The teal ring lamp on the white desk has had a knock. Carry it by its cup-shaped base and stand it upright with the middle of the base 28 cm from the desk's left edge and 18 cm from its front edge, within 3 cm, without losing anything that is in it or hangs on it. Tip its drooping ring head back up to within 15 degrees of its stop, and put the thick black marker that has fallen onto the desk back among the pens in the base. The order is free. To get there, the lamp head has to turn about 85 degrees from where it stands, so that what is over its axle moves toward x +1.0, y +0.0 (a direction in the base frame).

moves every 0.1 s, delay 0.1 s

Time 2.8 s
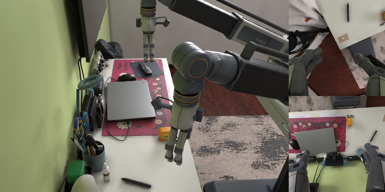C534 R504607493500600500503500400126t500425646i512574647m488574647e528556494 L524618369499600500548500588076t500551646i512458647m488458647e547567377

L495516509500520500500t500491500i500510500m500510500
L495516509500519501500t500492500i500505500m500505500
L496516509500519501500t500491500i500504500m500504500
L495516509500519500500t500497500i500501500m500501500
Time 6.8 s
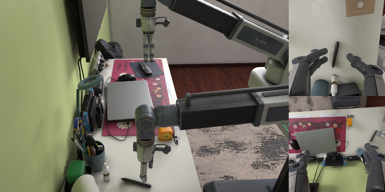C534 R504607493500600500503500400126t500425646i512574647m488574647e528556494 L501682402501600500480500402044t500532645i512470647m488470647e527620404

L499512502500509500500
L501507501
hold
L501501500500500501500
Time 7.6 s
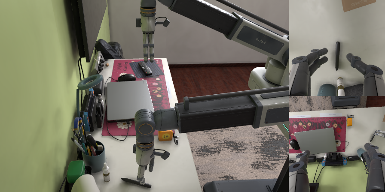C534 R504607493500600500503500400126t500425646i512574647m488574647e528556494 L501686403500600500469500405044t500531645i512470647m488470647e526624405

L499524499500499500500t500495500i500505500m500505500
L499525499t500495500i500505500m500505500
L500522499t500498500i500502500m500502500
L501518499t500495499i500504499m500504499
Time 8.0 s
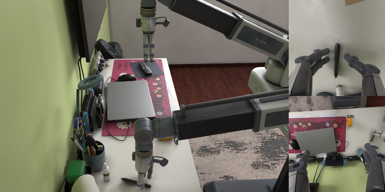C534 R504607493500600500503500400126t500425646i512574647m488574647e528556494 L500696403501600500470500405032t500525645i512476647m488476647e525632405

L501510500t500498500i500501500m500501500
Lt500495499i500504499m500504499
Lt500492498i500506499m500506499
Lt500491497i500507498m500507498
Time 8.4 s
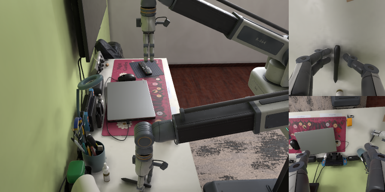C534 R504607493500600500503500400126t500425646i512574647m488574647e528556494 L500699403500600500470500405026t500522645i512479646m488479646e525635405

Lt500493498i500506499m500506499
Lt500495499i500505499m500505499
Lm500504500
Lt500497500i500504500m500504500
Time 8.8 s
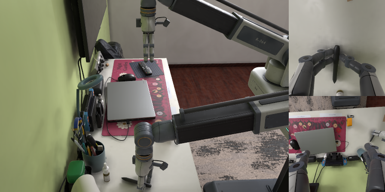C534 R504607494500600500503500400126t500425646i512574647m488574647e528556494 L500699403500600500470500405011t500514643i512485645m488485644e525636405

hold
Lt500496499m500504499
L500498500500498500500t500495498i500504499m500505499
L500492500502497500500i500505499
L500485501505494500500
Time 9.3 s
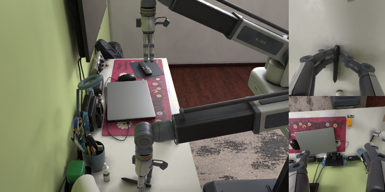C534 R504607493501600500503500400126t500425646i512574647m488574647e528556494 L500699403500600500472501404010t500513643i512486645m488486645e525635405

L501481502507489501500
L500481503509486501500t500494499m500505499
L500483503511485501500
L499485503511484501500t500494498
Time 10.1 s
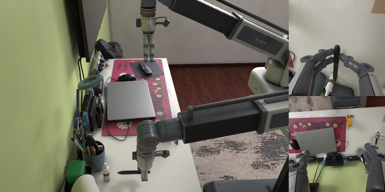C534 R504607493500600500503500400126t500425646i512574647m488574647e528556494 L499685406493596527509527404009t500513644i512487646m488486646e528625395

L498488505511484502500
L497488506511484502500
L496488506511484502500
L496489506512485502500
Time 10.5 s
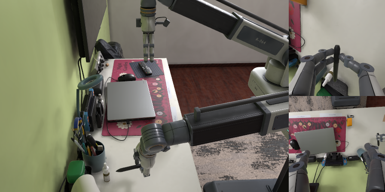C534 R504607493500600500503500400126t500425646i512574647m488574647e528556494 L497679409483590539530543415009t500513644i512487646m488486646e532624390

L496489506512485502500
L495489507511484501500
L495489507511484502500
L495489507511484502500
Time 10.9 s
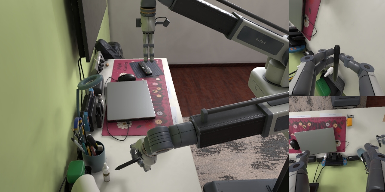C534 R504607493500600500503500400126t500425646i512574647m488574647e528556494 L494674412471583548546556431009t500513644i512487646m488486646e536623388

L495489508511484502500
L494489508511485502500
L494490508511485502500
L493490508511484502500
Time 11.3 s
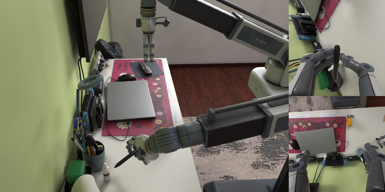C534 R504607493500600500503500400126t500425646i512574647m488574647e528556494 L491669415458573553558567453009t500513644i512487646m488486646e541623388

L494489509511484502500
L494489509511484502500
L494490508511484502500
L493490508511484501500
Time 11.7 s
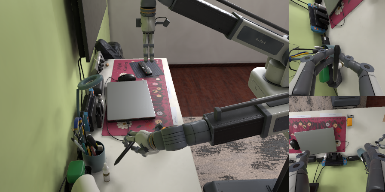C534 R504607493500600500503500400126t500425646i512574647m488574647e528556494 L488664418444564553564574479009t500513644i512487646m488486646e546624391

L493490508511485501500
L494490508511485502500
L494490507512485502500
L494490507512484502500
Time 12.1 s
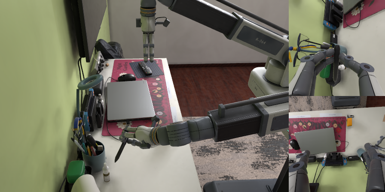C534 R504607493500600500503500400126t500425646i512574647m488574647e528556494 L484660421431554548565576506009t500513644i512487646m488486646e551625396

L493490507512484502500
L494491507512485502500
L494491506512486502500
L494492506512486502500
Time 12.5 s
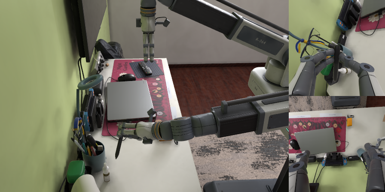C534 R504607493500600500503500400126t500425646i512574647m488574647e528556494 L481655424420545541559574533009t500513644i512487646m488486646e554626402

L494493506513485502500
L494493505513485502500
L494493505513486503500
L494494504513486503500
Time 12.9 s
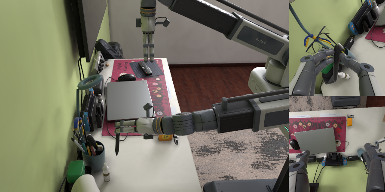C534 R504607493500600500503500400126t500425646i512574647m488574647e528556494 L478652426412536531547566558009t500513644i512487646m488486646e557627408

L494495504513486503500
L494495504513487504500
L495496503513487504500
L495497503513487504500
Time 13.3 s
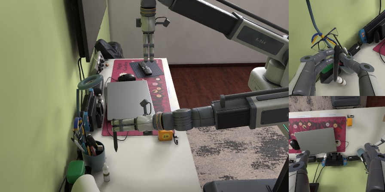C534 R504607493500600500503500400126t500425646i512574647m488574647e528556494 L475649427405527519531555578009t500513644i512487646m488486646e558629415

L494497503513487505500
L494499503513487505500
L494500502513487506500
L494500502513488507500t500493497i500505499
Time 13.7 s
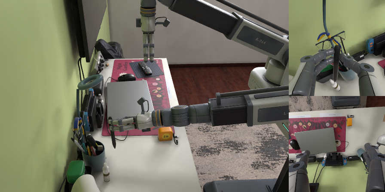C534 R504607493500600500503500400126t500425646i512574647m488574647e528556494 L472648428402518505512540591009t500513644i512487646m488486646e557632422

L494500503514488508500
L494500502514488508500
L494501502513489508500
L495501501513489508500
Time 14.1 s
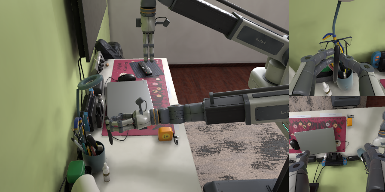C534 R504607494500600500503500400126t500425646i512574647m488574647e528556494 L469647429401508490492521597009t500513644i512486646m488486646e554637430

L495501501513490508500
L496501501511491507500
L497502501507494505500
L499501500504496503500
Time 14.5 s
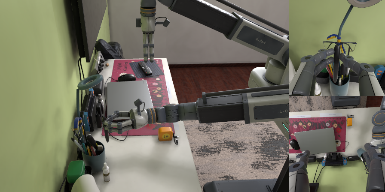C534 R504607494500600500503500400126t500425646i512574647m488574647e528556494 L467647429403500478478503597009t500513644i512486646m488486646e551641437

L500501500502498501500
L501500500
hold
hold
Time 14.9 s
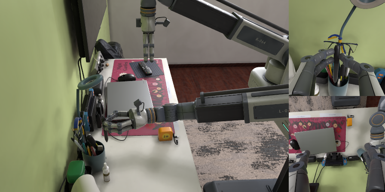C534 R504607494500600500503500400126t500425646i512574647m488574647e528556494 L466647429403500475475500597009t500513644i512486646m488486646e550642439

hold
L495503498
L488506495501500500500
L482510493502500500500
L481513492
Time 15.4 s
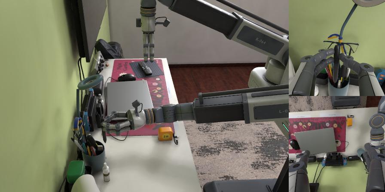C534 R504607494500600500503500400126t500425646i512574647m488574647e528556494 L464648428403500475475500597009t500513644i512486646m488486646e547643438

L487516494501500500500
L494517497
L499518499
L501519499
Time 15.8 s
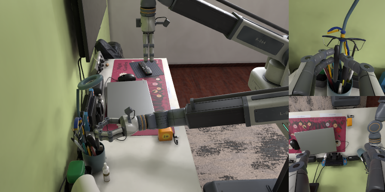C534 R504607494500600500503500400126t500425646i512574647m488574647e528556494 L458654426403500475475498597009t500513644i512486646m488486646e541648437

L501522500
L501524500
L501526500
L501525500
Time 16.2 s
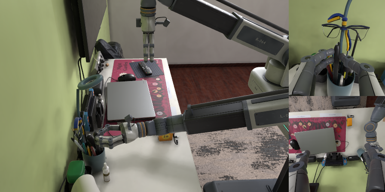C534 R504607494500600500503500400126t500425646i512574647m488574647e528556494 L458663426403500475475498597009t500513644i512486646m488486646e541656437

L501523500
L501518500
L501510500
L501503500
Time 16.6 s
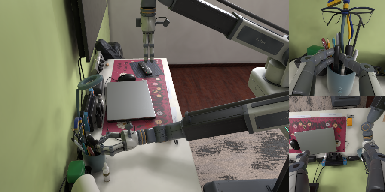C534 R504607494500600500503500400126t500425646i512574647m488574647e528556494 L458673426403500475475498597009t500513644i512486646m488486646e540664437

hold
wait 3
Lt500496499i500503499m500503499
Lt500499500i500501500m500501500
Lt500501500i500498500m500498500
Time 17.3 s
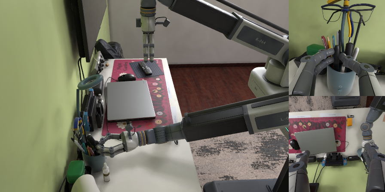C534 R504607494500600500503500400126t500425646i512574647m488574647e528556494 L458674426403500475475498597010t500513644i512486646m488486646e540665437

Lt500503500i500497500m500497500
Li500496500m500497500
Lt500502500
Lt500503500i500497500m500498500
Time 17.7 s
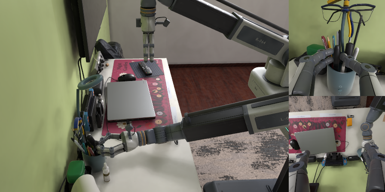C534 R504607494500600500503500400126t500425646i512574647m488574647e528556494 L458673426403500475475498597015t500516645i512484646m488484646e540665437

Lm500498500
L503500500t500509501i500492500m500492500
L507500501t500517501i500484500m500484501
L512499503500500499500t500524500i500478500m500477500
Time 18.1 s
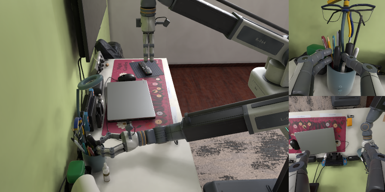C534 R504607494500600500503500400126t500425646i512574647m488574647e528556494 L458673426403500475475498597023t500520645i512480647m488480646e540665437

L517498505501499498500t500526500i500474500m500473500
L521497507501498496500t500527500i500473500m500472500
L522499509502497493500t500518500i500479500m500478500
L519503511503496491500t500512499
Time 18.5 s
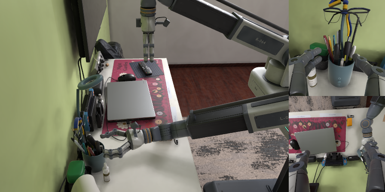C534 R504607494501600500503500400126t500425646i512574647m488574647e528556494 L464673428403504474474498597083t500551646i512451647m488450647e546662439

L512508512503495489500
L506511512503495488500t500503500
L502511511503496489500
L500509509502496490500
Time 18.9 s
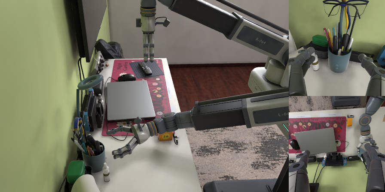C534 R504607494500600500503500400126t500425646i512574647m488574647e528556494 L470676433407519469468498595106t500562645i512439647m488438647e550656446

L499508507502497492500
L499507506502497493500
L500505504502498495500
L500503502501499497500
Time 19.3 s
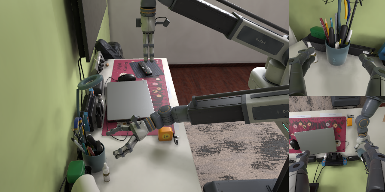C534 R504607494500600500503500400126t500425646i512574647m488574647e528556494 L469679436412531465463500593107t500563646i512439647m488438647e546653450

L501502501
hold
hold
hold
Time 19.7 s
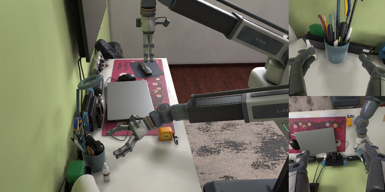C534 R504607494500600500503500400126t500425646i512574647m488574647e528556494 L469680437413534465462500593107t500563646i512439647m488438647e546653451

hold
hold
L501500499
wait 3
L494503496
L486506493
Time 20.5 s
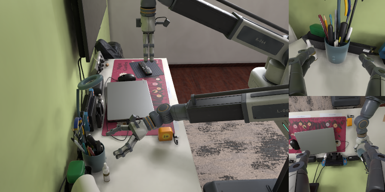C534 R504607494500600500503500400126t500425646i512574647m488574647e528556494 L469680436413534465462500593107t500563646i512439647m488438647e546653451

L478509490
L474510488t500496500i500503500m500503500
L473511488t500494500i500502500m500502500
L475511489t500486501i500508501m500509501
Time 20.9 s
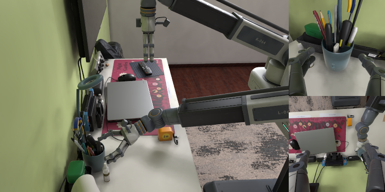C534 R504607494500600500503500400126t500425646i512574647m488574647e528556494 L459684432413534465462500593104t500561646i512440647m488439647e537656448

L479509491t500499500i500501500m500501500
L484507494t500492501i500508501m500508501
L492503496t500506499i500498499m500498499
Lm500498499
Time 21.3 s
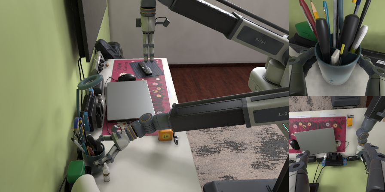C534 R504607494500600500503500400126t500425646i512574647m488574647e528556494 L451687429413534465462500593090t500553646i512446648m488445648e528660446

hold
hold
hold
hold
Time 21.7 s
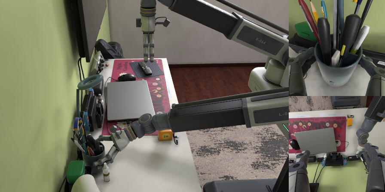C534 R504607494500600500503500400126t500425646i512574647m488574647e528556494 L451687429413534465462500593100t500559645i512442647m488442647e528660445

Lt500489500i500508500m500508500
Rt500504500i500496500m500496500 Lt500486500i500512500m500512500
R502502499497501501500t500512500i500488500m500488500 L501496500i500512500m500512500
R502503497494502501500 L502490500t500505500i500505500m500505500
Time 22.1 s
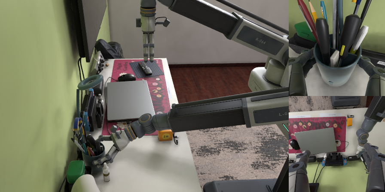C534 R504607493500600499503499400125t500428646i512571647m488571647e528556494 L451687429413534465462500593084t500551645i512450647m488449646e528660445

R503504495490503501500t500510499i500490499m500490499 L508484503t500495501i500506500m500507500
R504506493487504502500t500507499i500489499m500489499 L517484506t500482500i500512500m500514500
R504507492484505502500t500506500i500489500m500489500 L529490509t500471497i500517499m500518499
R504507492482505502500t500506500i500488500m500488500 L537494508t500473497i500517499m500518499
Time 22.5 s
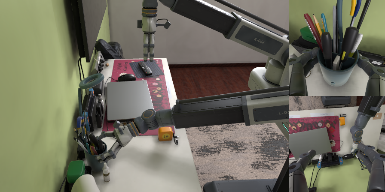C534 R505609491498599484498484401097t500441645i512555646m488555646e530558499 L455682430413534465462500593082t500551646i512452647m488452646e531655446

R505505492482505501500t500506500i500487500m500487500 L544498506t500470496i500523498m500523498
R506504491482506501500t500508500i500488500m500488500 L546500502m500524498
R506504491482505500500t500508500i500488500m500488500 L547501500
R506504492482505499500t500509500i500488500m500488500 L547501499
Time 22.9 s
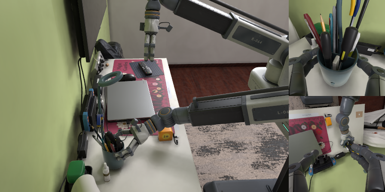C534 R506611486494591459491459409074t500449645i512541647m488541647e534563508 L473682432413534465463500593081t500550646i512453647m488452646e547654447

R506503492482505499500t500509500i500489500m500489500 L547502499
R506502492482505499500t500509500i500495500m500495500 L547501499
R507501492482504499500t500511500i500496500m500496500 L545501500
R507501492482504498500t500512500 L543501499
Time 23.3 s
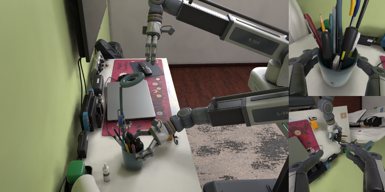C534 R508612483492578438484437424053t500460646i512530647m488530647e537571516 L493683432413534465463500593081t500550646i512453647m488452646e566653446

R507501492482504498500t500502500i500496500m500496500 L537501499
R507501492482504498500t500509498i500490498m500490498 L531501499
R508501492482505498500t500503500i500498500m500498500 L522501500
R508500492482505498500t500512498i500494499m500494499 L516501500
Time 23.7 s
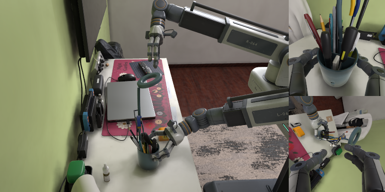C534 R511611479489559420478420444036t500470645i512524646m488524646e541580522 L507683432413534465463500593081t500550646i512453647m488452646e581653445

R508500491482504498500t500500501i500505501m500505501 L509500499
R507500491482504498500
R507501492482505498500
R508501492482505498500
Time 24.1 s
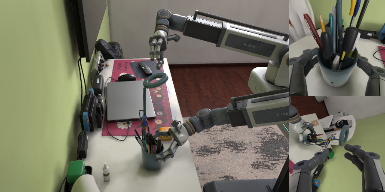C534 R513610475485537408472409468037t500472645i512527647m488527647e546590524 L510683432413534465462500593081t500550646i512453647m488452646e584652445

R508500491482504499500
R508499491482504499500
R507500492483504498500
R507500493485504498500
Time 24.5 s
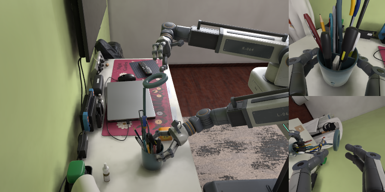C534 R516610472479513403469405494039t500471646i512528647m488528647e553602524 L510683432413534465462500593081t500550646i512453647m488452646e584652445

R506500494488503499500
R504500495492502499500
R503501497496501499500
hold
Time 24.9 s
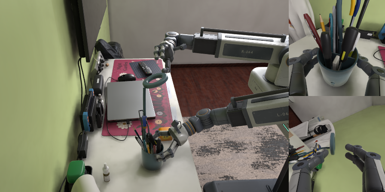C534 R517609469475498403467406510039t500471646i512528647m488528647e557610522 L510683432413534465462500593081t500550646i512453647m488452646e584652445

hold
hold
hold
hold
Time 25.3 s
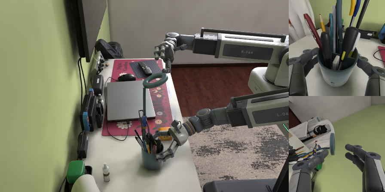C534 R517609469475498403466406511039t500471646i512528647m488528647e558610522 L510683432413534465462500593081t500550646i512453647m488452646e584652445

R502501499
hold
hold
hold
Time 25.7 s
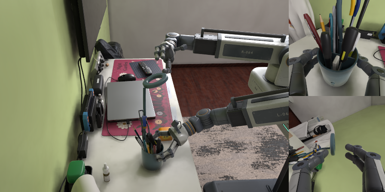C534 R518609469475498403467406511039t500471646i512528647m488528647e558610522 L510683432413534465462500593081t500550646i512453647m488452646e584652445

L500501500t500485500i500511500m500512500
Lt500501500i500500501m500500501
Lt500501500i500499500m500499500
Lt500502500i500498500m500498500
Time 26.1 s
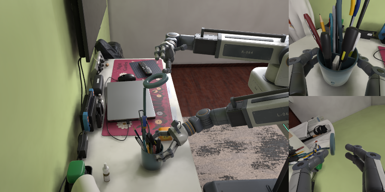C534 R518609469475498403467406511039t500471646i512528647m488528647e558610522 L510683432413534465462500593084t500552646i512451647m488451647e584653445

Lt500503500i500497500m500497500
Lt500507500i500492500m500492500
Lt500506500i500493500m500494500
Lt500503500
